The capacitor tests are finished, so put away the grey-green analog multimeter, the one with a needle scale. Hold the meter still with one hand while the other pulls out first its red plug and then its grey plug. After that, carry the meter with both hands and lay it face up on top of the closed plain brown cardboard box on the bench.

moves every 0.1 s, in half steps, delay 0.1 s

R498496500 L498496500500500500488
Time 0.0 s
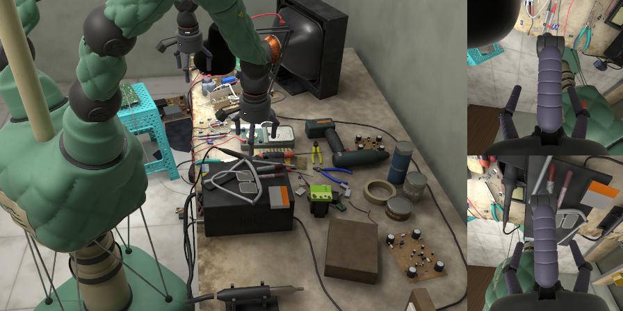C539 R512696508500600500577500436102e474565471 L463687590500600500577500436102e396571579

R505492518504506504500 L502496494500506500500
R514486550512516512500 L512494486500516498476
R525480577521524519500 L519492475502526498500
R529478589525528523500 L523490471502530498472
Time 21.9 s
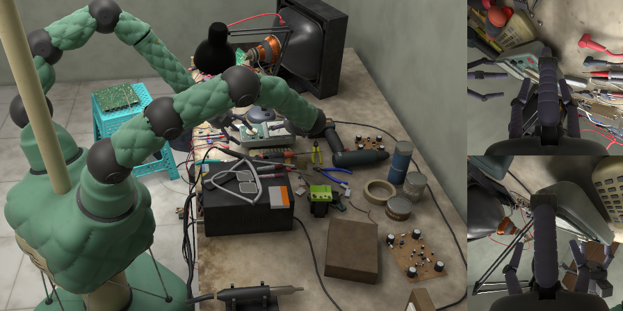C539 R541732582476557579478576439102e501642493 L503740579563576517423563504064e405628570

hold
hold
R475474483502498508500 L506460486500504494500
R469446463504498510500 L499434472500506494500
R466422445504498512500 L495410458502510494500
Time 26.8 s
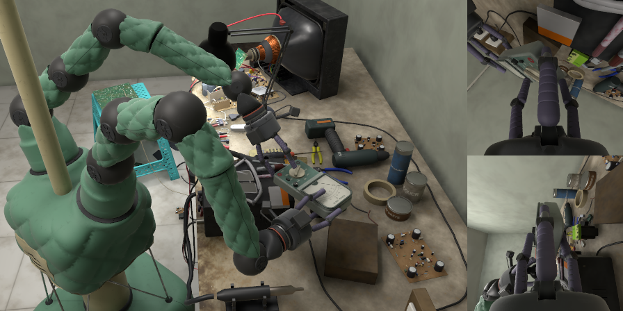C539 R553702451576500564537582456055e472624435 L531699486551576460456563564064e420621531

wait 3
Le498538490
Le496544490
Le492552488
Le490560488
Le488570486
Le484580487
Le481590485
Le479602483
Le475612481
R492498508502496500460 L509496484496502496500e479626479
R502502494502498500500 L519500473496504496500e522530485
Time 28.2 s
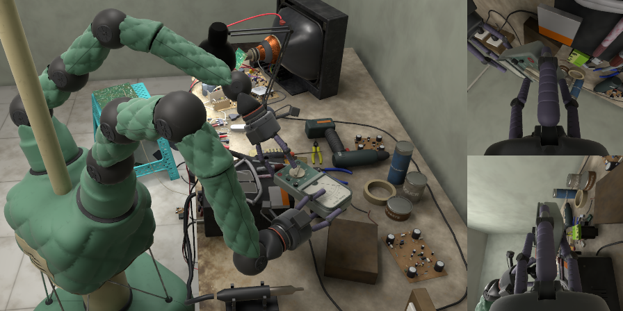C539 R554702451577500564536582456055e472624435 L532698485551576460457563564064e421621531

R509512480502502504500e517516483 L529508465492504494500e529540483
R515522477504506510460 L537514467482500491500e530542491
R517532479505508516490 L541516473472494487500e530538501
R517538483505510520490 L543518483463486485500e528538505
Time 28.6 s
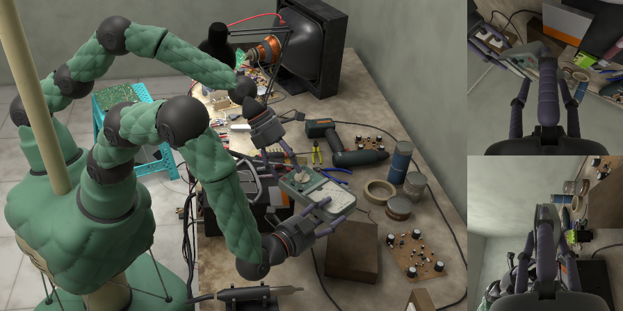C539 R558706445580504560530584454049e474625433 L537702482553571453459570559064e424627530

R519544481505512524490 L548520484463482483500e532540503
R523554477507514528500 L555526482465480485500
R529562473507516530500 L561530480470480487500
R531566471509516532500 L567536476474482489500
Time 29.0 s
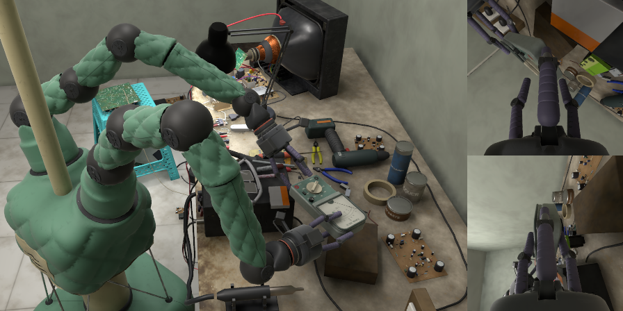C539 R562714440584514552514588454049e476629432 L544706481560560447459580544063e429635531

R533564467509516532500e532524485 L569536472478486493500e507700458
R533562467509514532500e541520479 L571534468484490497500e520690453
R527560471509512528500e545520474 L563530470490492500500e522672451
R517554483511506524500e537524479 L539522475e507636458
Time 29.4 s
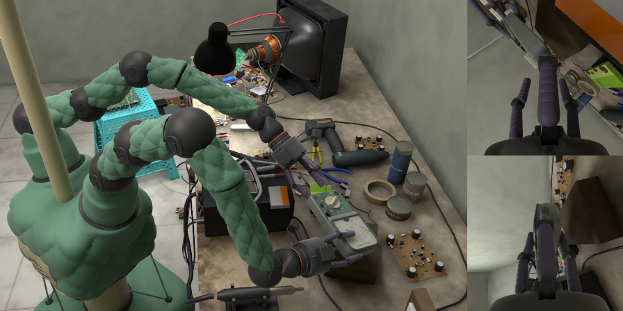C539 R570725433586528543492590458049e478632432 L557714477561556444456583535062e436654528

R504534496506500512500e526520485 Le491600466
R494504504e514508492 Le479574477
Re510502494 Le477566479
Re510504494 Le477568479
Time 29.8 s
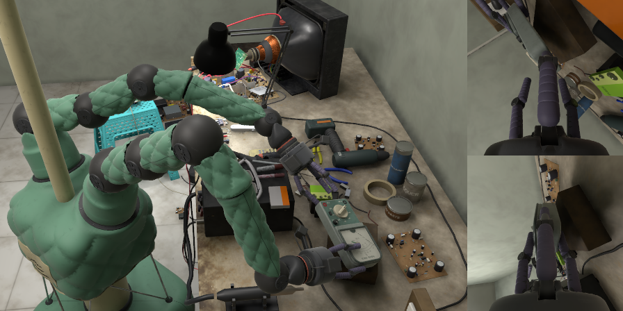C539 R570728433585530543488591460049e480634431 L558715476562556444456583534062e437658527

Re512504494 Le477568479
Re512504494 Le477568479
Re512504494 Le477568479
R494500508 L496498492
hold
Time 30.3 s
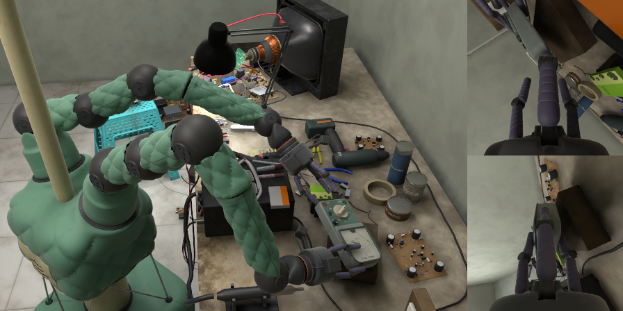C539 R570728433585530543488591460049e480634430 L558715476562555444456583534062e437657527

hold
R494500506 L500496494
R494502506 L500500494
R494504506 L500502494
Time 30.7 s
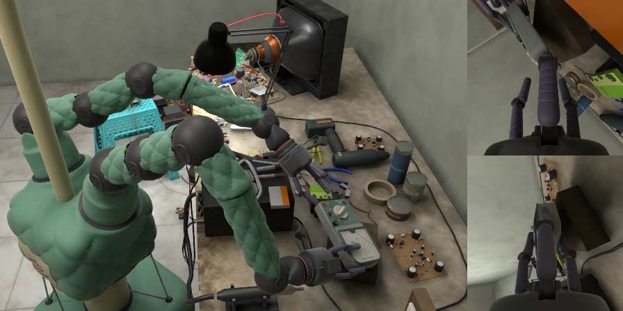C539 R570729433585530543488591460049e480635430 L558716476564554445457584533062e437656527

R496504506 L500504494
R496504506 L500504494
R494506508 L500504494e508506496
R494506508 L500504494
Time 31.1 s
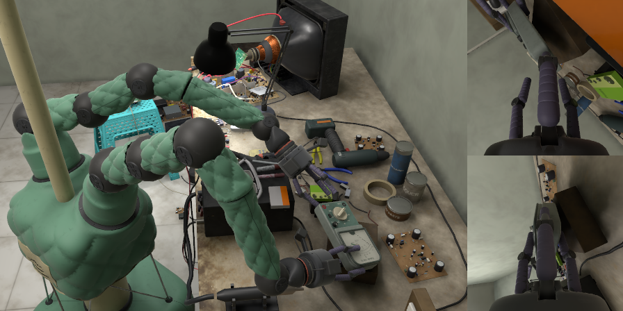C539 R570731433585530543489591459049e481636430 L558718476564554445457584533061e437657527

R494506508 L500502496
R494508508 L500502496
R498496500500500500500 L498496498500500498500
L500496498
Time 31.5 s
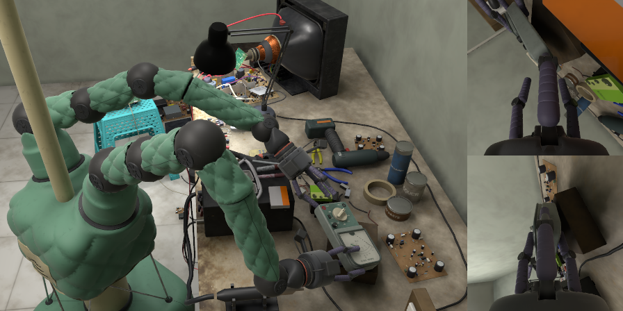C539 R570731433586528542490591459049e482637429 L558718476564554445457584533061e437657527

hold
hold
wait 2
L498498494498498500500
hold
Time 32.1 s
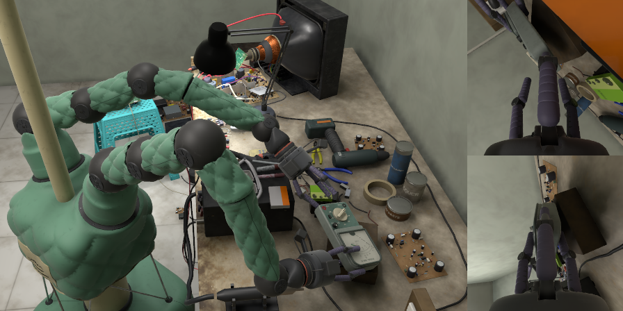C539 R570731432586529542490591459049e481636430 L558718476564554445458584533061e437657527

hold
L498498496
hold
hold
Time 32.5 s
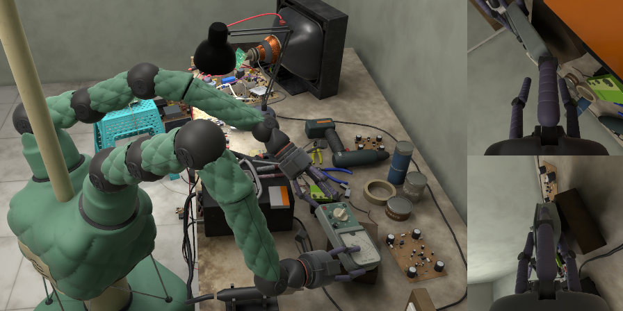C539 R570731432586529542490591459049e481636430 L558718476564554445457584533061e438657527

hold
Le500520494
Le498526492
L498498496e496532492
Le494534492
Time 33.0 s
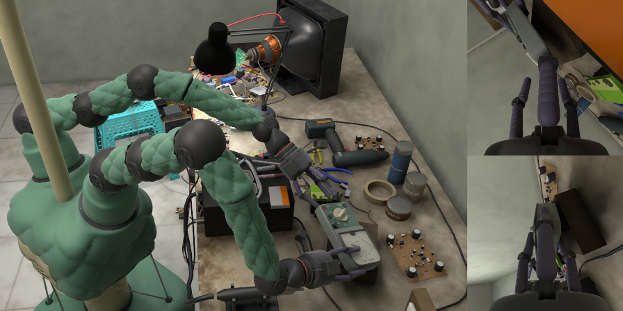C539 R570731432586529542490591459049e481636430 L558718476564554445457584533061e437658527

Le492540490
Le490550488
Le486560486
Le484572487
Le481584485
Le477598481
Le475612479
Le473618479
Le477602481
R498498502498498500500 L488488506e470574491
R502504500494498498500 L469470523e454534508
R508508498488500494500 L445452534500498498500e437490518
